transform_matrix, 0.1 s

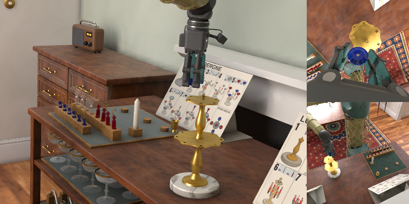R 729 -519 336, 0 0 -100, -70 -71 0, 51. Base. Camera -112 -1728 657, 49 83 -26, 87 -49 7
matrix: 0.715 -0.700 0.001 0.729 -0.700 -0.715 -0.001 -0.519 0.001 0.000 -1.000 0.336; gripper: 0.051
base: 0.000 0.000 0.000

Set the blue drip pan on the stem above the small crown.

matrix: 0.714 -0.700 -0.003 0.724 -0.700 -0.714 -0.005 -0.536 0.002 0.006 -1.000 0.335; gripper: 0.049
